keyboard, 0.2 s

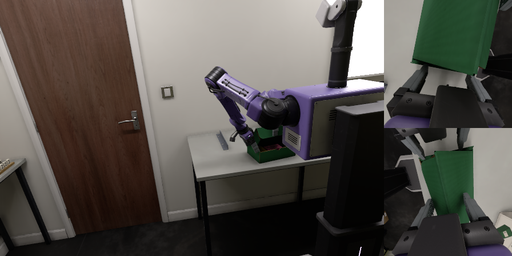R 419 533 1250, 0 100 1, -24 -1 97, 74. L 301 612 1223, 41 91 10, 27 -1 -96, 94. Base. Camera 695, -3 35 94, 100 10 0

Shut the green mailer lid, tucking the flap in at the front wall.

R> d1 f19 s3 i1 z7
